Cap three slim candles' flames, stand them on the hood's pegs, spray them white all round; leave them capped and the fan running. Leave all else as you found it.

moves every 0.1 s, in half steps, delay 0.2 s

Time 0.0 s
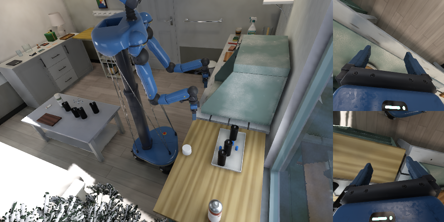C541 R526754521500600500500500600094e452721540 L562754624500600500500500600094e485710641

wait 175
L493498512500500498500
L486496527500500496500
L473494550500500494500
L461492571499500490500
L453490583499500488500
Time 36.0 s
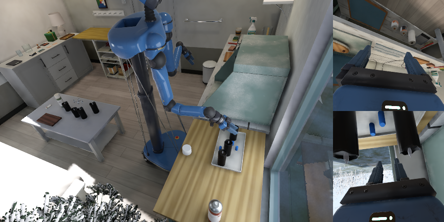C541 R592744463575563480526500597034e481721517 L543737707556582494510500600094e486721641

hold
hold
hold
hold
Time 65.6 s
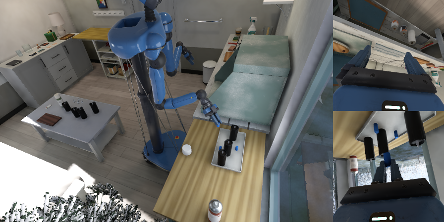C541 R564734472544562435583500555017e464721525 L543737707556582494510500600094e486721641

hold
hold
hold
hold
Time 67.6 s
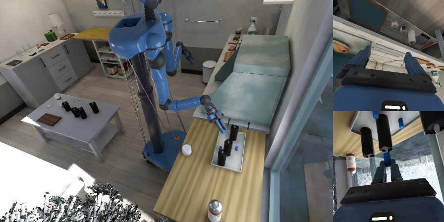C541 R569734457543562434584500555017e473722523 L543737707556582494510500600094e486721641

hold
hold
hold
hold
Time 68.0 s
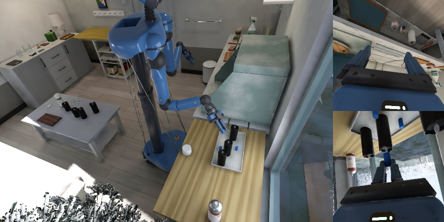C541 R569734456543562434584500555017e473722523 L543737707556582494510500600094e486721641

hold
hold
hold
hold
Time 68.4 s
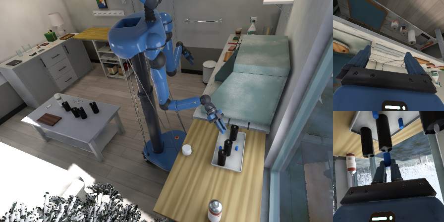C541 R569734457543562434584500555017e473722523 L543737707556582494510500600094e486721641

hold
hold
hold
hold
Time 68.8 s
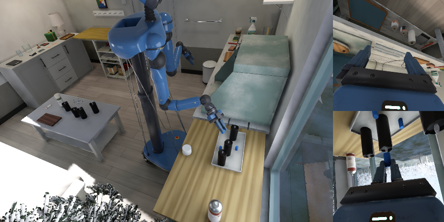C541 R569734457543562434584500555017e473722523 L543737707556582494510500600094e486721641

hold
hold
hold
hold
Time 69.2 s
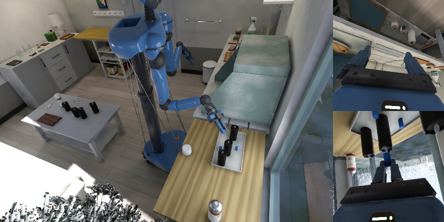C541 R569734457543562434584500555017e473722523 L543737707556582494510500600094e486721641

hold
hold
hold
hold
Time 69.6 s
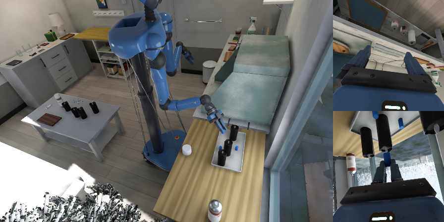C541 R569734457543562434584500555017e473722523 L543737707556582494510500600094e486721641

hold
hold
hold
hold
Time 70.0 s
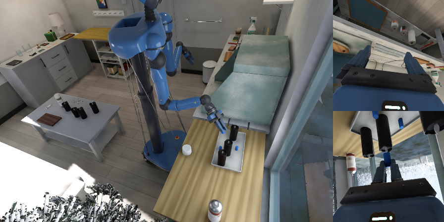C541 R569734457543562434584500555017e473722523 L543737707556582494510500600094e486721641

hold
hold
hold
hold
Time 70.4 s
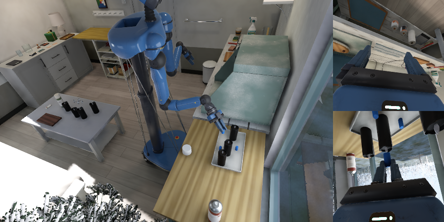C541 R569734457543562434584500555017e473722523 L543737707556582494510500600094e486721641

hold
hold
hold
hold
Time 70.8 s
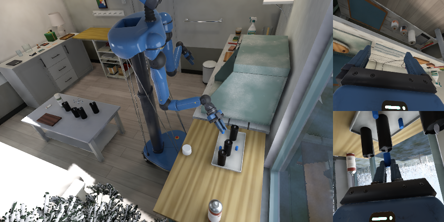C541 R569734457543562434584500555017e473722523 L543737707556582494510500600094e486721641

hold
hold
hold
hold
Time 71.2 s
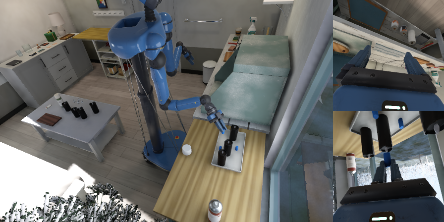C541 R569734457543562434584500555017e473722523 L543737707556582494510500600094e486721641

hold
hold
hold
hold
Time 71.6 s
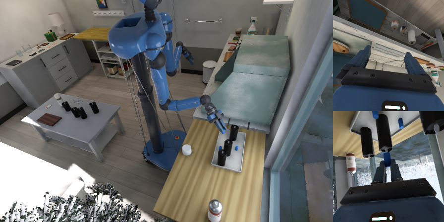C541 R569734457543562434584500555017e473722523 L543737707556582494510500600094e486721641

hold
hold
hold
hold
